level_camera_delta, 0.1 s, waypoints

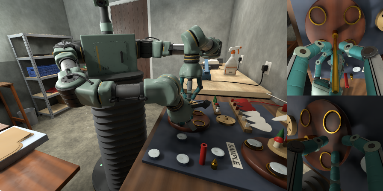R 166 299 461, 47 77 44, -55 64 -53, 30, tips 0 -23 146, 20 11 147, -20 11 146. L 189 217 533, 0 100 0, 99 0 16, 17, tips 0 17 147, 14 -8 146, -15 -9 147. Base. Camera 352, -2 35 94, 100 6 0

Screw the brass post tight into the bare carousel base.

R499506499500500501512t500500500i505506502m493509503 L500500500500448500501t500500500i500500500m500500500 B500500500
